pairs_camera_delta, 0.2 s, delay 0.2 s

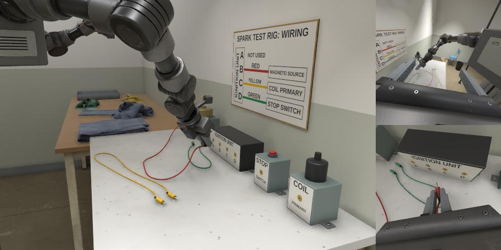R 65 60 957, 42 63 65, 75 16 -64, 10. L -327 -424 1225, 41 31 -86, -91 15 -38, 110. Base. Camera 383, 0 -97 -25

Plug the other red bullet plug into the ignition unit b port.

R: position x=-15 y=-13 z=+43 rotation rx=+0.1 ry=+17.6 rz=+4.5 grip=-10 | L: position x=-1 y=+0 z=+0 | base forward=+0 left=+0 turn_left=+0.0
